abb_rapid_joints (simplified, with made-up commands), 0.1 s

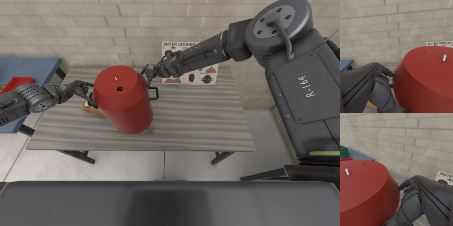R joints 103 3 -137 79 23 -3 147, 571 120 354, -18 56 -81, 95 32 1, 59, tips 13 -9 104, 12 87 104, 5 36 62, -8 34 55, -18 32 50. L joints 57 86 -80 114 54 -23 80, 495 333 354, 20 -54 -82, -94 -34 0, 57, tips 8 6 104, 12 -89 104, 6 -37 57, -8 -34 51, -18 -34 46. Torso joints 862. Base. Head 0 59. Camera 120 2 816, 51 0 -86, 0 -100 0
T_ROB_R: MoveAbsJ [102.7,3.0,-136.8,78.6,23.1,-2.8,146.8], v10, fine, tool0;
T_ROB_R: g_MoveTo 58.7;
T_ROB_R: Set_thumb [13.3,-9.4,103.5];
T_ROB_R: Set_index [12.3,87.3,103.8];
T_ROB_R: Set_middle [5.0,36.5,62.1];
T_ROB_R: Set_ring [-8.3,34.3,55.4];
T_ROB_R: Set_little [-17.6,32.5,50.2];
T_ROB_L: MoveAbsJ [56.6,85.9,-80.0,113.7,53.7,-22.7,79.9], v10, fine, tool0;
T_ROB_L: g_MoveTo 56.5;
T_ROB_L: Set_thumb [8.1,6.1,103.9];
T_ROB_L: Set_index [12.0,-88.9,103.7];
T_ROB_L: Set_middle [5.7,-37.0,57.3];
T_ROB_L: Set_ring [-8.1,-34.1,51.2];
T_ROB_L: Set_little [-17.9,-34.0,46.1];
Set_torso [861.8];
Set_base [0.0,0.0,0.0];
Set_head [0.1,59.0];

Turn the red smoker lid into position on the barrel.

T_ROB_R: MoveAbsJ [99.4,-2.4,-140.3,62.1,20.8,16.7,144.8], v800, fine, tool0;
T_ROB_R: g_MoveTo 41.6;
T_ROB_R: Set_thumb [14.3,-4.9,104.6];
T_ROB_R: Set_index [15.8,84.6,104.7];
T_ROB_R: Set_middle [5.0,36.5,62.2];
T_ROB_R: Set_ring [-8.4,34.4,55.4];
T_ROB_R: Set_little [-17.4,32.5,50.2];
T_ROB_L: MoveAbsJ [52.2,87.5,-78.6,123.7,25.6,-33.3,114.4], v400, fine, tool0;
T_ROB_L: g_MoveTo 45.5;
T_ROB_L: Set_thumb [12.2,7.4,104.5];
T_ROB_L: Set_index [12.4,-85.6,105.3];
T_ROB_L: Set_middle [5.2,-37.0,58.8];
T_ROB_L: Set_ring [-8.2,-34.1,53.2];
T_ROB_L: Set_little [-17.9,-33.0,48.1];
Set_base [0.0,0.1,0.0];
Set_head [-0.1,59.1];
